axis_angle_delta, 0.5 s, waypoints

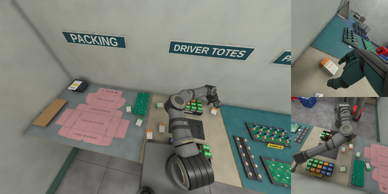R 513 -307 88, 21 -6 -98, -37 -93 -2, 32, tips 12 9 105, 13 70 105, 5 36 62. Base. Camera 15 167 752, 62 7 -78, 12 -99 0

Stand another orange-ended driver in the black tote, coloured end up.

position: 2.0 -5.7 -4.2; rotation: -0.37 -0.63 -0.68 10.0; gripper: 3.2; thumb: 0.0 0.0 0.0; index: 0.0 0.0 0.0; middle: 0.0 0.0 0.0
